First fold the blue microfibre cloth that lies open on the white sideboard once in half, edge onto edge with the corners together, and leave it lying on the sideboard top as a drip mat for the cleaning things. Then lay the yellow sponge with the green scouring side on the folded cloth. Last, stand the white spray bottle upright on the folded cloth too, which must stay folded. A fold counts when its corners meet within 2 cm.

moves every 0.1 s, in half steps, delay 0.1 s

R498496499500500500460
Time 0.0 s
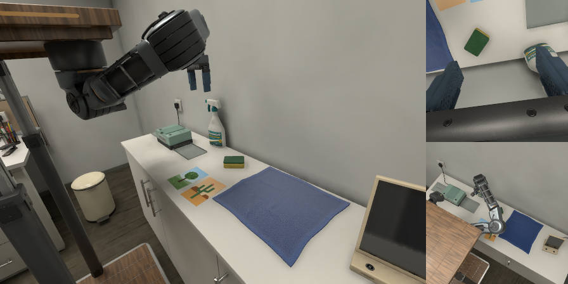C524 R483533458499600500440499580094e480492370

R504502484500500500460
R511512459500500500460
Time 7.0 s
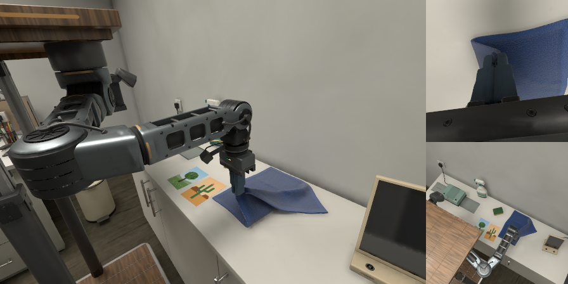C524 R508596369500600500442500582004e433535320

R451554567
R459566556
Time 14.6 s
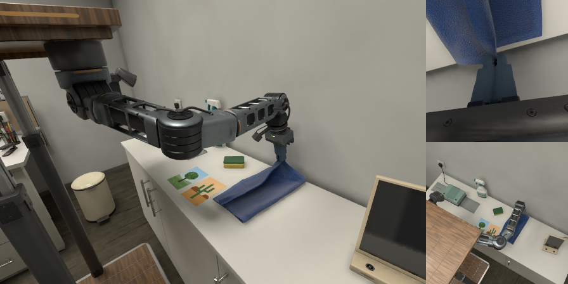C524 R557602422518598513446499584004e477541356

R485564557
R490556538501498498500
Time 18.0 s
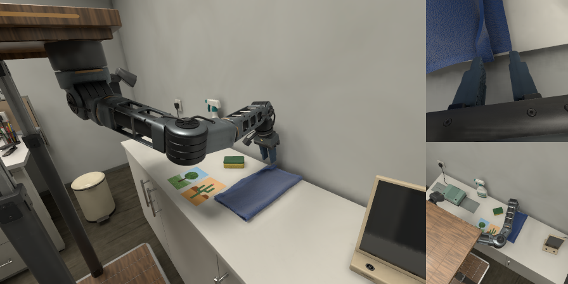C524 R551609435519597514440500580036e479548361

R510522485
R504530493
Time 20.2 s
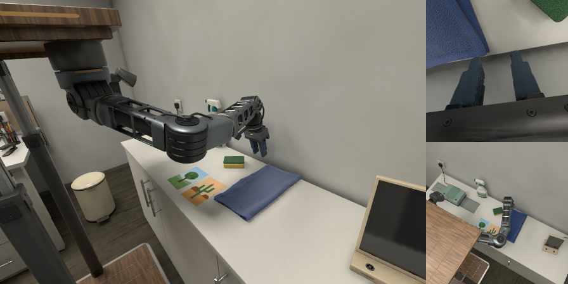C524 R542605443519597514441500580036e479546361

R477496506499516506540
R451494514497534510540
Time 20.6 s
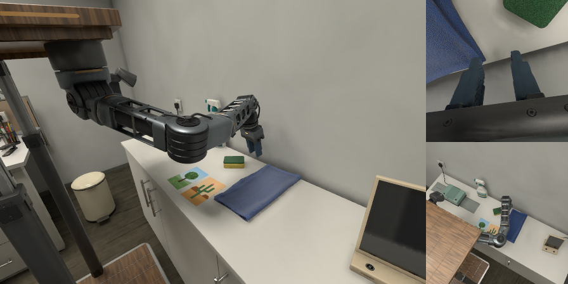C524 R535605445517598510454498589036e479547361

R407512525495568520540e507520521
R410520525495568520540e505528522
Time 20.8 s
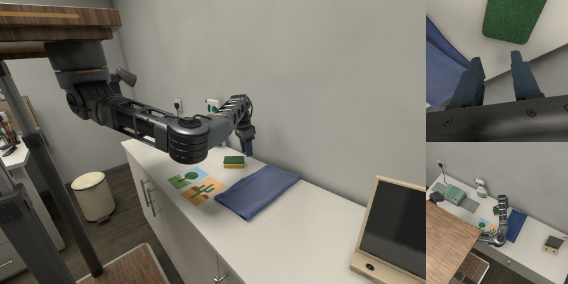C524 R526605448511599505477498597036e480548363

R423522520497556519540
R438518516497544514540
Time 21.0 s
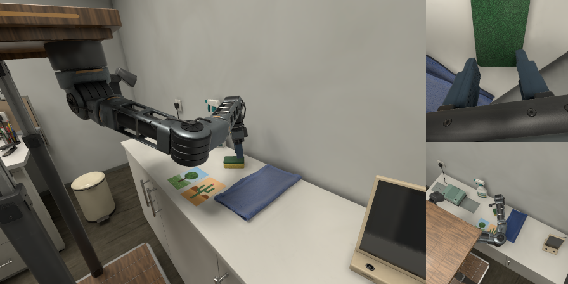C524 R517608450505600501500499600052e480551365

R466510510498524508537
hold
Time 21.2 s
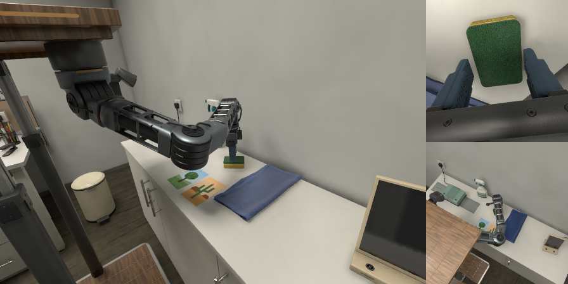C524 R511610452501600500514500599070e480554367

R498496499499502502500
hold
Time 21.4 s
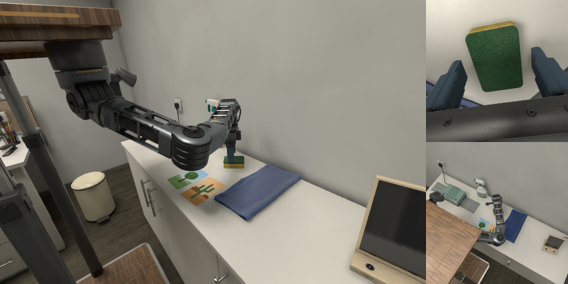C524 R511610452500600500515500599088e480555367

hold
R504526500501500498460
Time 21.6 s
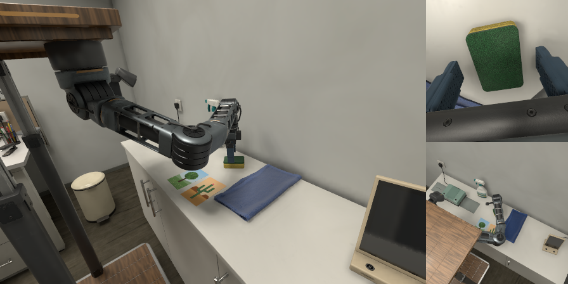C524 R511610452500600500516501599094e480555367

R510552498503500499460
R507550499502500501460
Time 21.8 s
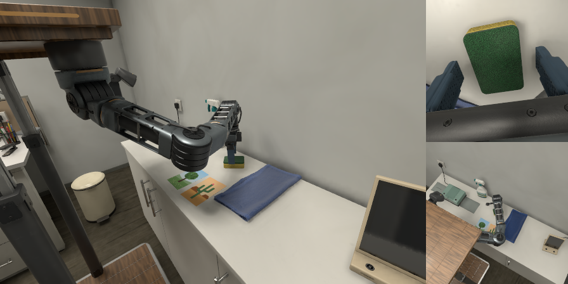C524 R511612452500600500516500599094e480556368

R505526498e497508501
R500508500
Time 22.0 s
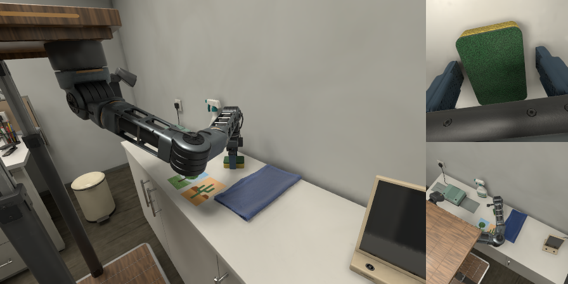C524 R513619452499600501516499599094e478560368

hold
hold
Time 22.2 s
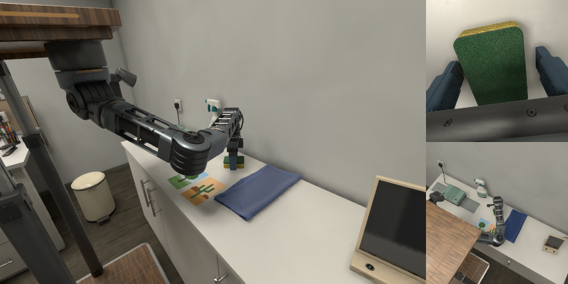C524 R513620452500600500516500599094e479560368

R498496499500500500460
R498496499500500500465
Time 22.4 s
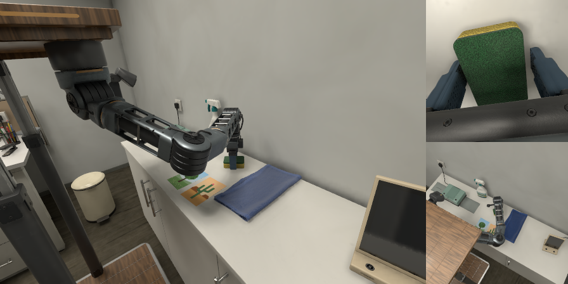C524 R513620452500600501516500599077e479560368

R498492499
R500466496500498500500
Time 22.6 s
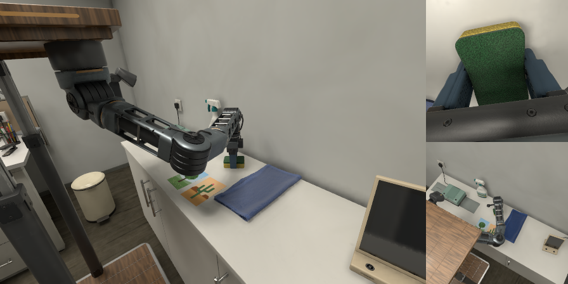C524 R513620452500600500516500599060e479560368

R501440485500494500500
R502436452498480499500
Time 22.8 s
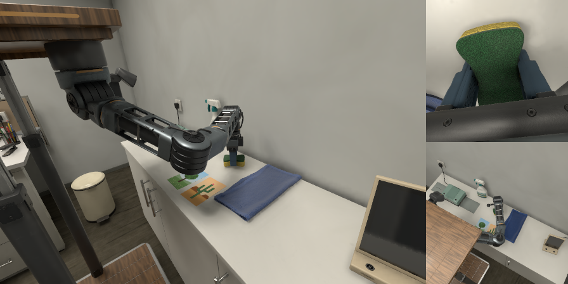C524 R513616451499600501515500599049e479559368

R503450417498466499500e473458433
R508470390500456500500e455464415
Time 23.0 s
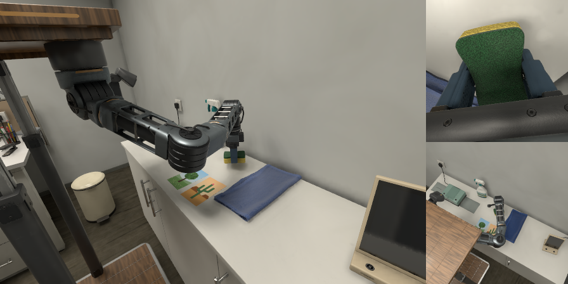C524 R513610445500600500506500600060e478555364

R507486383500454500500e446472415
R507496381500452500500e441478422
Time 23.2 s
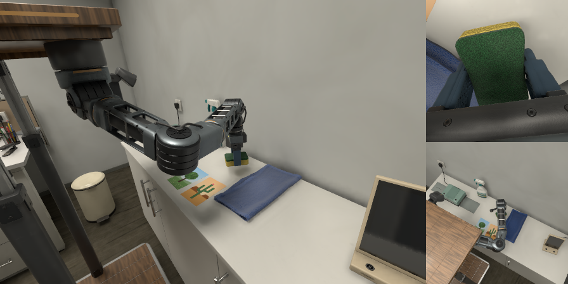C524 R515607433500600500489500599064e474551355

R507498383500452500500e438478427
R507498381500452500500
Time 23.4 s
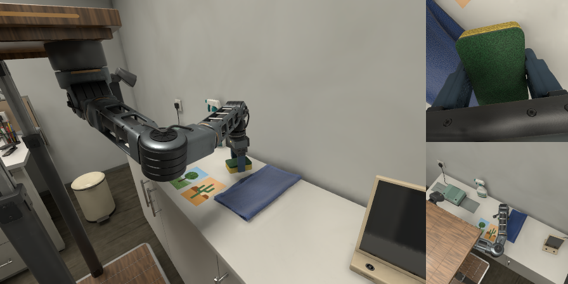C524 R516607421500600501472499596065e468548347

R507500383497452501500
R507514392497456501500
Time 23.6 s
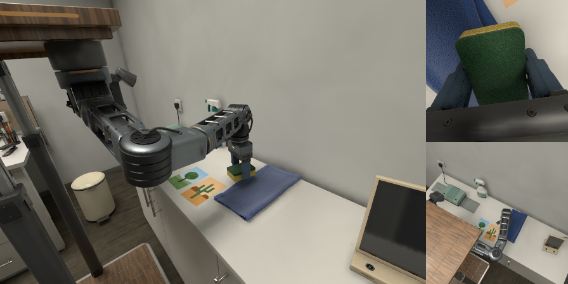C524 R517608408500600501456499590066e461546339

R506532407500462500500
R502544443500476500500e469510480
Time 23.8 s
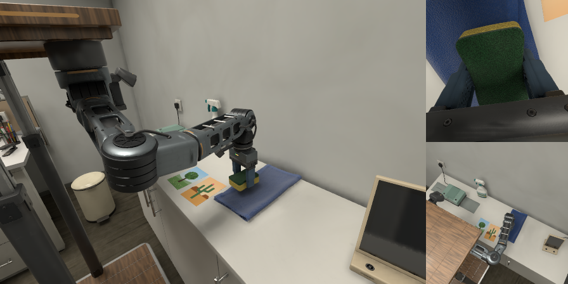C524 R518610397500600500443500582056e455545334

R499544475
R500528496498498499500
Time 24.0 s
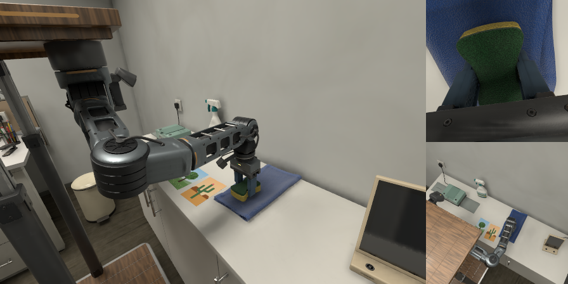C524 R518615392500600501437499578048e451547332

hold
hold
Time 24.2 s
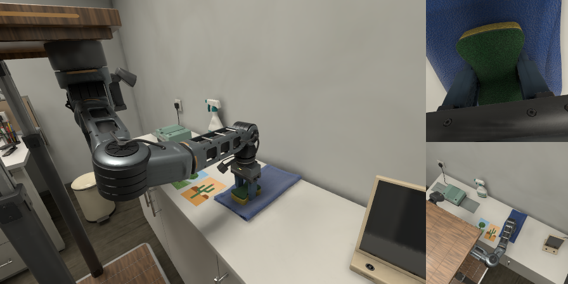C524 R518618392500600500437500578048e451548332

R497498501500500500530
hold
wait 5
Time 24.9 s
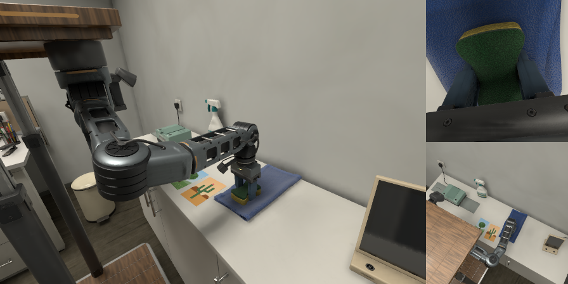C524 R518618392500600500437500578048e451548332

hold
hold
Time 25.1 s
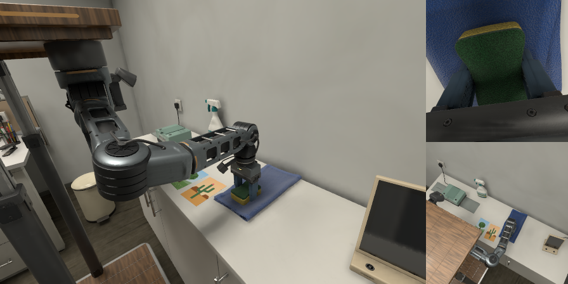C524 R518618392500600500437500578062e451548332

hold
R499490502
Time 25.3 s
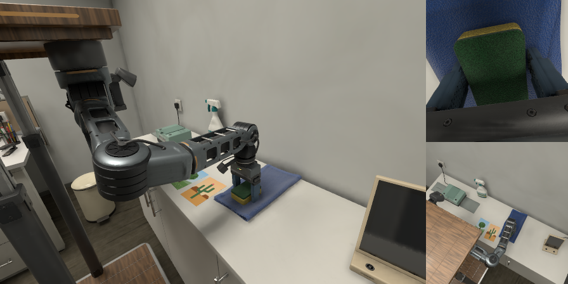C524 R518618392500600500437499578078e451548332

R498466504
R496438509504498497500
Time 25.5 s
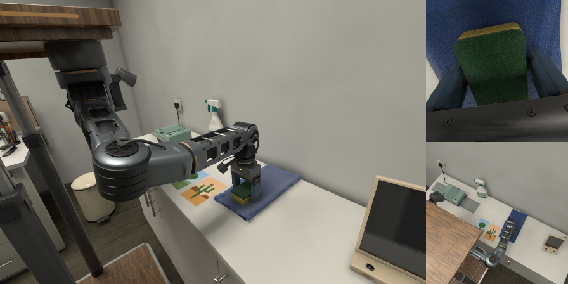C524 R518618392500600500437499578078e451548332

R494416530512490495500
R490408557522484491500e494476490
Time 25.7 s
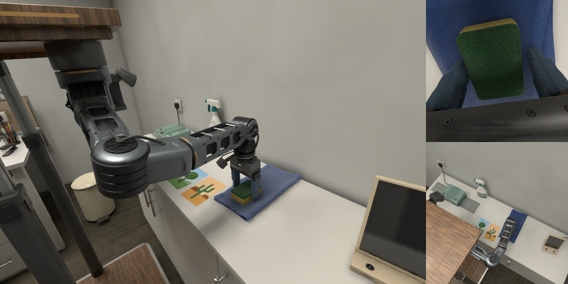C524 R518614392500600501437499577078e451546332

R485416584530478488500
R481428602536474486500
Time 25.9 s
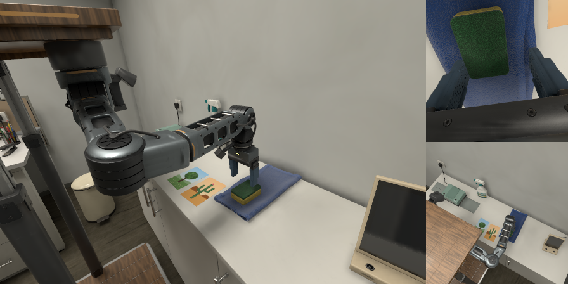C524 R517602399503600509432496573078e451543331

R480434613541470485500
R480436613544470484500e501538512
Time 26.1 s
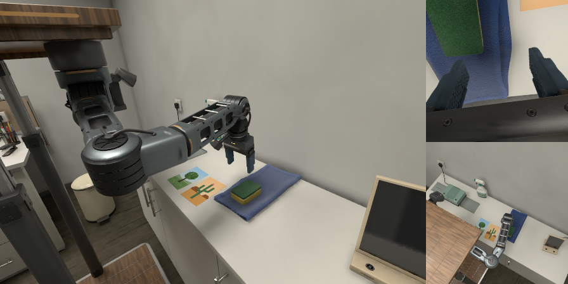C524 R515595409506597522425490566078e450545331

R478434612544470484500
R477432614541470485500
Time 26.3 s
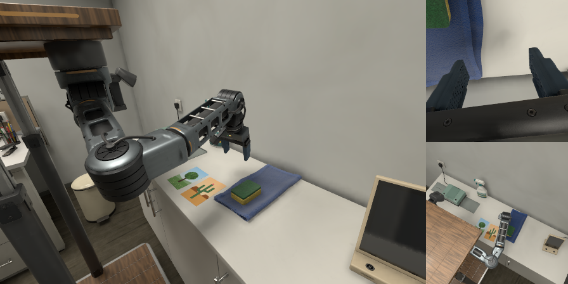C524 R513588421508593537418485555078e450548332

R476434611541470485500
R477434614544470484500e519550534
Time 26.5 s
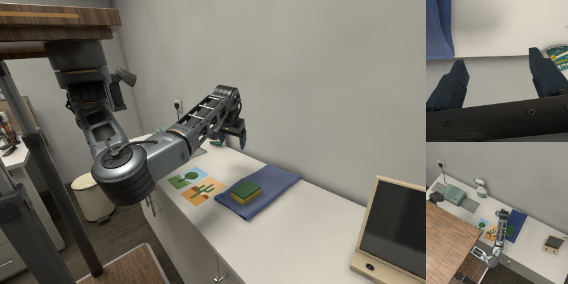C524 R512583429509587548413483547078e452553334

R476440615544470484500e523554543
R475448615544468484500e527560554
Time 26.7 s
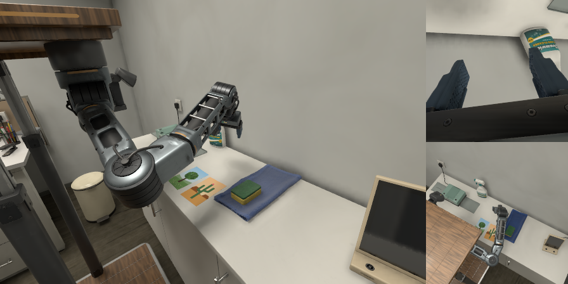C524 R509575444507576565407482531078e454558338

R473460618544468484500e526572564
R473470623544470484500e524576574
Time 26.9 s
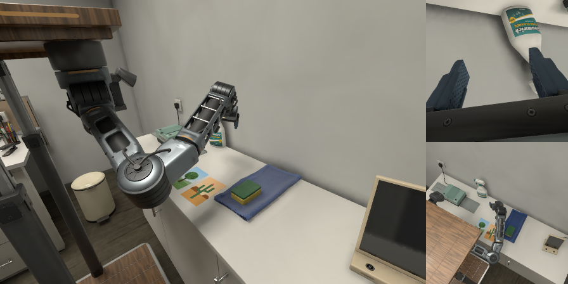C524 R507570453504568573404483521078e457564343

R473484623544470484500e519580583
R474492616541472485500e515578588
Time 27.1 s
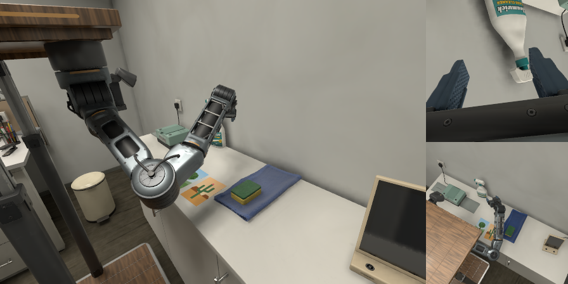C524 R503566469497552585401488504078e459571351

R476498598536476486500e510566579
R482500576528480489500
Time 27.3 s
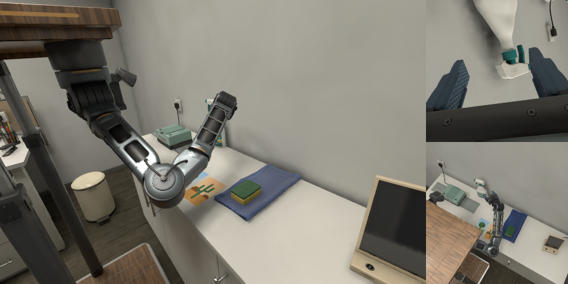C524 R501566482490539592401493492078e461580360

R490500542516490495500
hold
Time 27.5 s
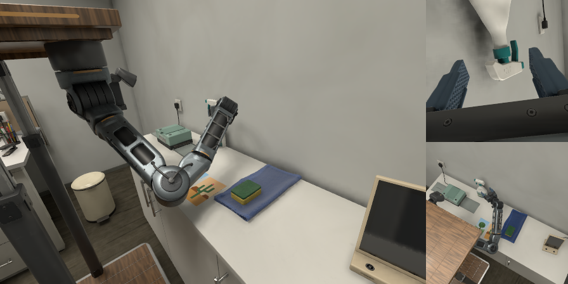C524 R499566490484529594401499484078e462585367

hold
hold
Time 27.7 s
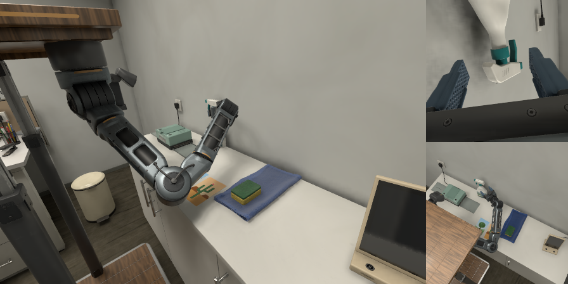C524 R498566492483527595402500482078e462586369

R493502519504502500469
R487508540509502500500
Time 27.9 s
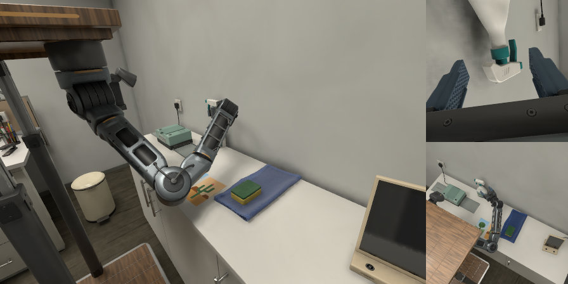C524 R498566492483527595402500482078e462586369

R483512552511504501500
R485512553511504501500e493524532
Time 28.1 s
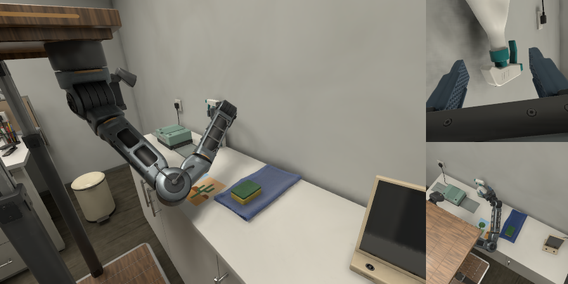C524 R497567495484525595401500483078e461589372

R487512554506504501500
R490510553
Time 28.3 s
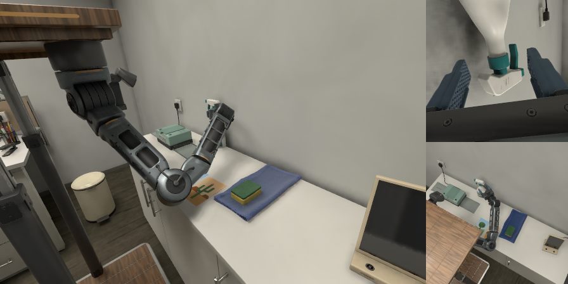C524 R496568501485521597401500484074e460592375

R491506545
R495504533
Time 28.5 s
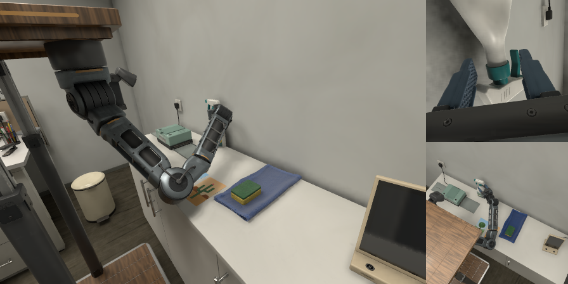C524 R495570508486519597401500486051e461593379

R497502523
R496500518
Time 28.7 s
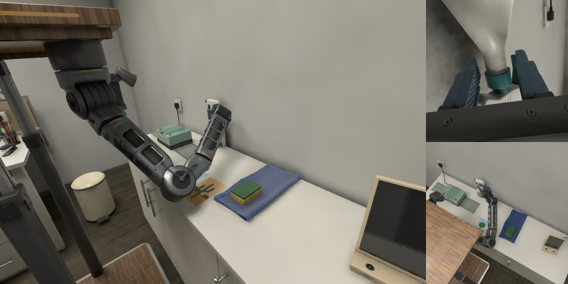C524 R494571512486519597401500486047e463593381

R496498509
hold
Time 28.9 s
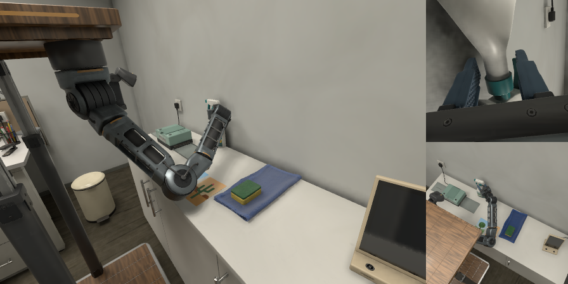C524 R494571514486519597401500486047e463593382

hold
R498496499500500500494
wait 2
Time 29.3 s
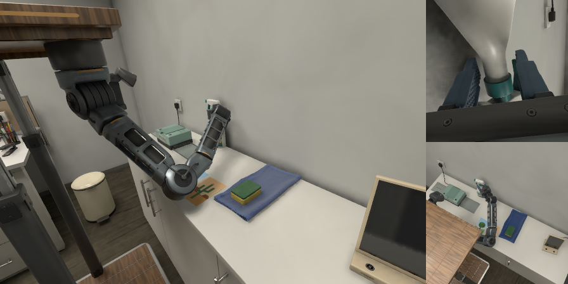C524 R494571514486519597401500486047e463593383

hold
R498498499500500500494
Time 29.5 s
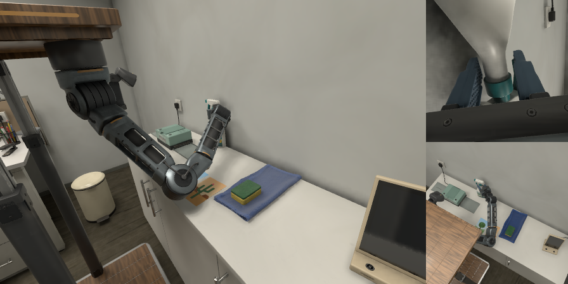C524 R494571514486519597401500486041e463593383

hold
R498496499500500500494
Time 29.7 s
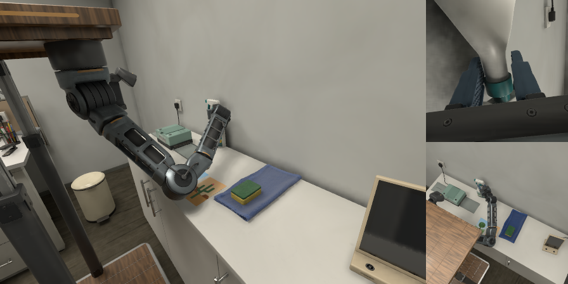C524 R494571514486519597401500486035e463593383

hold
R497496501501500498494
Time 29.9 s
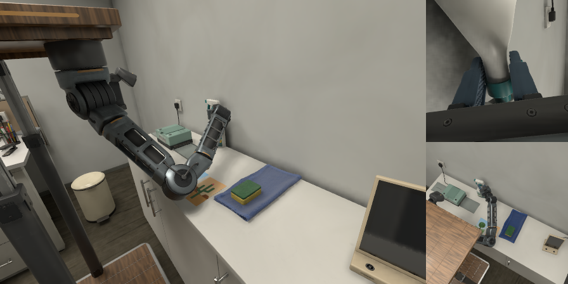C524 R494572514486520597401500486033e463593383

hold
R499492497
R499470484e507488486
